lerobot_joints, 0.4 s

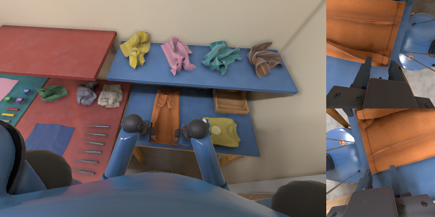R joints -26 -11 130 9 -105 -58, 347 -46 860, 15 24 -96, 99 -5 14, 41. L joints -17 -15 133 11 -106 -67, 344 94 858, 15 -24 -96, -99 -5 -14, 39. Torso joints 651. Base. Camera 98 7 1561, 51 6 -86, 11 -99 0
{"right_j1.pos": -26.4, "right_j2.pos": -11.3, "right_j3.pos": 130.3, "right_j4.pos": 9.0, "right_j5.pos": -104.9, "right_j6.pos": -58.4, "right_grip.pos": 43, "left_j1.pos": -16.7, "left_j2.pos": -14.7, "left_j3.pos": 133.0, "left_j4.pos": 11.0, "left_j5.pos": -105.8, "left_j6.pos": -67.2, "left_grip.pos": 42, "t1.pos": 651.0, "forward.pos": 0.0, "left.pos": 0.0, "turn_left.pos": 0.0}

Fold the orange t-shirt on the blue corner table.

{"right_j1.pos": -27.3, "right_j2.pos": -10.9, "right_j3.pos": 129.7, "right_j4.pos": 9.0, "right_j5.pos": -105.1, "right_j6.pos": -60.5, "right_grip.pos": 43, "left_j1.pos": -17.1, "left_j2.pos": -14.4, "left_j3.pos": 132.6, "left_j4.pos": 11.4, "left_j5.pos": -105.9, "left_j6.pos": -69.5, "left_grip.pos": 42, "t1.pos": 651.0, "forward.pos": 0.0, "left.pos": 0.0, "turn_left.pos": 0.0}
